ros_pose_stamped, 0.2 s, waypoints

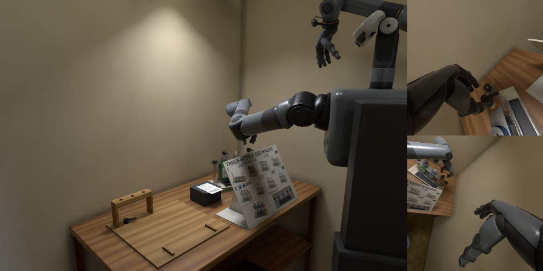R 387 117 691, -7 -39 -92, 89 39 -23, 96, tips 17 -13 122, 29 106 123, 6 107 125, -18 107 121. L 620 484 249, -1 0 -100, -79 61 1, 37, tips 17 -20 124, 26 -74 125, 6 -73 125, -13 -40 67. Base. Camera -967 268 653, 93 29 -23, 29 -96 -1
right_pose: {position: {x: 0.3868, y: 0.1171, z: 0.6907}, orientation: {x: 0.519, y: 0.830, z: -0.188, w: 0.078}}
right_gripper: {position: 0.0960}
right_thumb: {thumb_x: 0.0168, thumb_y: -0.0128, thumb_z: 0.1219}
right_index: {index_x: 0.0291, index_y: 0.1060, index_z: 0.1235}
right_middle: {middle_x: 0.0056, middle_y: 0.1070, middle_z: 0.1246}
right_ring: {ring_x: -0.0180, ring_y: 0.1068, ring_z: 0.1211}
left_pose: {position: {x: 0.6201, y: 0.4844, z: 0.2491}, orientation: {x: 0.439, y: -0.898, z: -0.003, w: 0.002}}
left_gripper: {position: 0.0370}
left_thumb: {thumb_x: 0.0170, thumb_y: -0.0199, thumb_z: 0.1239}
left_index: {index_x: 0.0260, index_y: -0.0737, index_z: 0.1247}
left_middle: {middle_x: 0.0056, middle_y: -0.0733, middle_z: 0.1246}
left_ring: {ring_x: -0.0131, ring_y: -0.0404, ring_z: 0.0668}
base: {forward: 0.0000, left: 0.0000, turn_left: 0.000}

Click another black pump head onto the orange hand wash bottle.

right_pose: {position: {x: 0.3868, y: 0.1174, z: 0.6906}, orientation: {x: 0.519, y: 0.830, z: -0.188, w: 0.078}}
right_thumb: {thumb_x: 0.0168, thumb_y: -0.0127, thumb_z: 0.1219}
right_index: {index_x: 0.0291, index_y: 0.1059, index_z: 0.1235}
left_pose: {position: {x: 0.6190, y: 0.4840, z: 0.2268}, orientation: {x: 0.443, y: -0.896, z: -0.003, w: 0.002}}
left_thumb: {thumb_x: 0.0171, thumb_y: -0.0199, thumb_z: 0.1239}
left_index: {index_x: 0.0258, index_y: -0.0737, index_z: 0.1247}
left_middle: {middle_x: 0.0056, middle_y: -0.0733, middle_z: 0.1245}
left_ring: {ring_x: -0.0133, ring_y: -0.0406, ring_z: 0.0662}
